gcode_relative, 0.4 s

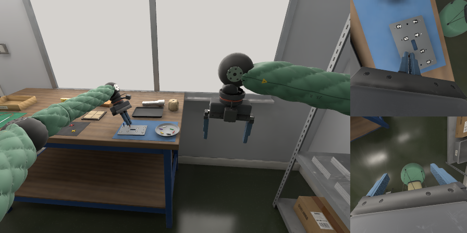R 639 -48 231, 0 0 -100, 0 -100 0, 110. L 974 450 33, -19 -47 -86, -93 37 0, 4. Camera 155 20 551, 86 17 -47, 19 -98 0

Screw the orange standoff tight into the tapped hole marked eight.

T1 G91 G1 X0.6 Y0.0 Z-0.4
T2 G91 G1 X-0.7 Y0.7 Z0.0 A-0.1 B0.0 C-0.1 S19.2
